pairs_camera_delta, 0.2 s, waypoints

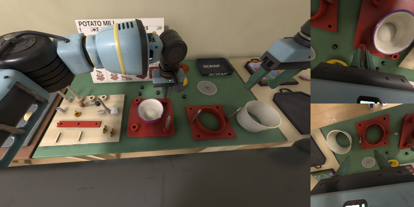R 320 -57 311, 1 55 83, -100 6 -3, 69. L 48 -42 464, 1 54 84, -100 7 -3, 13. Base. Head -4 56. Camera 452, 0 -55 -83

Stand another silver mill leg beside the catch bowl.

R: position x=+0 y=+0 z=+0 | L: position x=+1 y=+3 z=+3 rotation rx=-0.3 ry=+0.5 rz=-0.3 grip=-13 | base forward=+0 left=+0 turn_left=+0.0 | head pan=+0.0 tilt=-0.1
